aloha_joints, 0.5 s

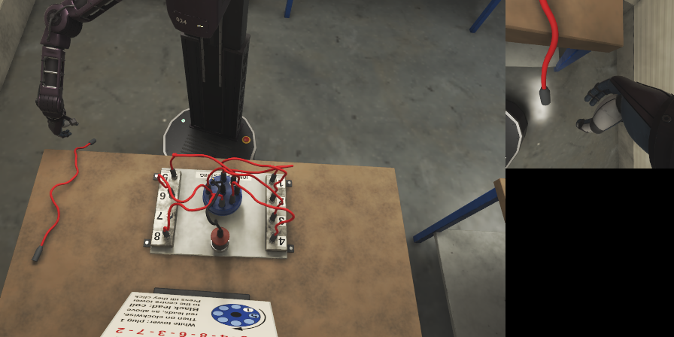R joints 47 53 -82 62 67 -59 47, 416 -395 795, -54 14 -83, 68 -50 -53, 34, tips 12 16 105, 20 62 105, 5 63 105, -8 34 55, -18 33 50. Torso joints 781. Base. Camera 981 387 2069, -44 -6 -90, -29 95 8
[0.821, 0.921, -1.423, 1.076, 1.161, -1.026, 0.812, 0.42, 0.012, 0.016, 0.105, 0.020, 0.062, 0.105, 0.005, 0.063, 0.105, -0.008, 0.034, 0.055, -0.018, 0.033, 0.050, 0.781, 0.000, 0.000, 0.000]

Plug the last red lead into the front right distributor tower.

[0.785, 0.870, -1.417, 1.084, 1.126, -0.981, 0.890, 0.43, 0.013, 0.016, 0.105, 0.020, 0.063, 0.105, 0.005, 0.063, 0.105, -0.008, 0.034, 0.055, -0.018, 0.033, 0.050, 0.781, 0.000, 0.000, 0.000]
